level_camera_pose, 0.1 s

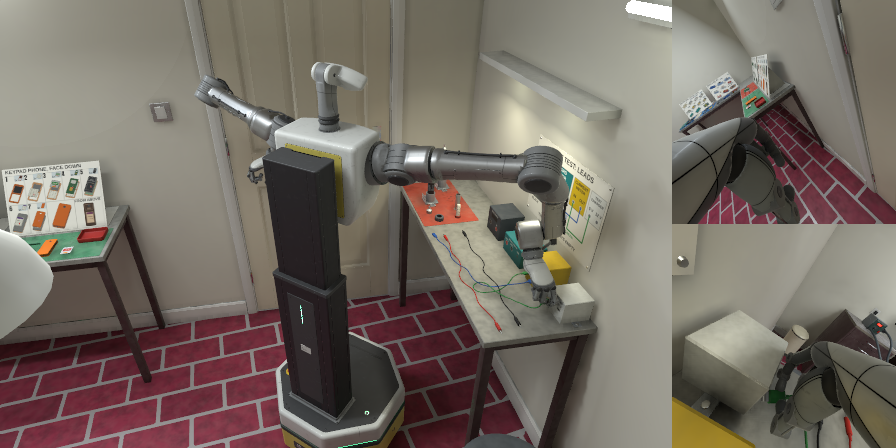R 611 1055 1143, 5 100 -2, 10 -2 -99, 0, tips 18 40 122, 28 64 122, 7 48 68, -11 47 60. L -369 912 1800, -5 100 8, 100 5 1, 15, tips 16 -29 122, 18 -73 124, 7 -47 80, -11 -43 71. Base. Camera 1894, -3 53 85, 100 5 0
R653764536505600498510498401000t500500500i500500500m500500500r500500500 L408728700495600508600505501015t500500500i500500500m500500500r500500500 B500500500

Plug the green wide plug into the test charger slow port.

R656764537505600498510498400001t502520491i494483491m500500501r500499500
